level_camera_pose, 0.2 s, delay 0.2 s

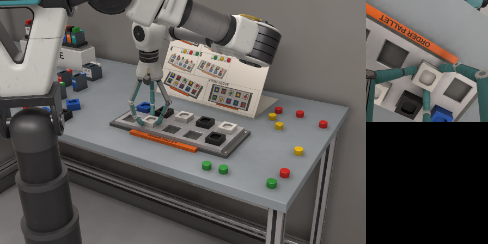R -115 639 1289, -2 100 2, -86 -3 52, 49, tips 0 -28 198, 28 15 199, -29 16 199. Base. Camera 675, -1 45 89, 100 2 0
R471660572498600502414497552049t500500500i500500500m500500500 B500500500

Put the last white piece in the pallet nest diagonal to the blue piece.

R470655573498600502414497551069t500486501i510507500m490507500
